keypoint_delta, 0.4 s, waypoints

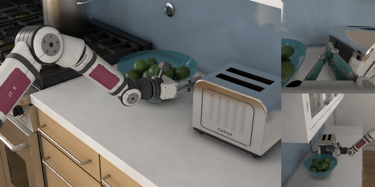R 172 700 1380, 90 10 43, 44 -6 -90, 0. Camera 1760, -1 47 88, 100 1 0

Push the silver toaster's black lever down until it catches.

R434436469483503535518499463
